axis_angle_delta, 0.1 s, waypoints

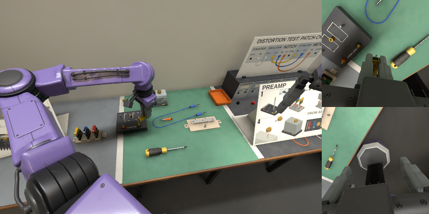R 477 -107 385, 0 0 -100, 0 -100 0, 94. L 413 342 154, 0 0 -100, -16 -99 0, 14. Base. Head 36 46. Camera 115 47 623, 56 41 -72, 59 -81 0

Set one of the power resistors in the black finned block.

right position: 0.0 -0.1 0.0; rotation: -0.95 -0.29 -0.13 0.1
left position: 0.3 8.7 -2.5; rotation: 0.01 0.01 1.00 28.0; gripper: 0.0
base: 0.0 0.0 0.0
head: -0.3 -0.1
